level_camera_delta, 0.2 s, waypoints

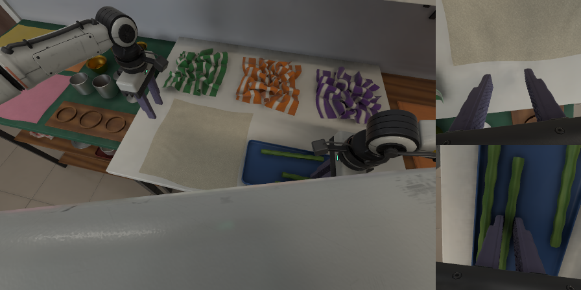R 282 516 158, 0 100 0, 24 0 97, 16. L -208 482 395, 0 100 0, -21 0 -98, 50. Base. Head -6 62. Camera 1326, 0 88 47, 100 0 0

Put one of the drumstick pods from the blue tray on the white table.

R498491501500500500498 L500500500 B500500500 E500500
